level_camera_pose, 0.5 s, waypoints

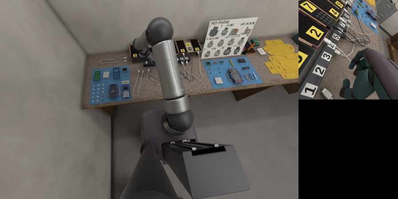R 38 703 610, 0 100 1, 100 0 2, 15, tips 17 26 106, 17 68 108, 6 43 74, -10 40 66, -21 39 60. Base. Camera 793, 0 93 36, 100 0 0
R509676402500600501600500502015t500500500i500500500m500500500r500500500l500500500 B500500500

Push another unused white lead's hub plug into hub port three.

R479681395500600500599500485015t500499501i500501500m499501500r500500499 B500500501
